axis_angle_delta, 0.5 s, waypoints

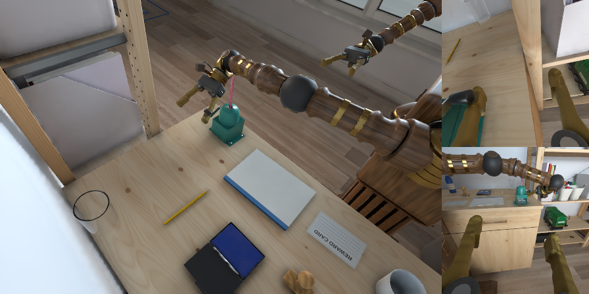R 405 -58 119, 13 98 -14, 95 -16 -25, 100. L 618 436 36, -9 86 -50, 100 8 -5, 100. Camera 142 822 596, 42 -48 -77, -69 -72 8

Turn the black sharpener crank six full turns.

right position: 0.0 0.0 0.0; rotation: -0.12 -0.54 -0.83 0.1
left position: 0.0 1.4 5.3; rotation: -0.03 -0.56 -0.83 0.3
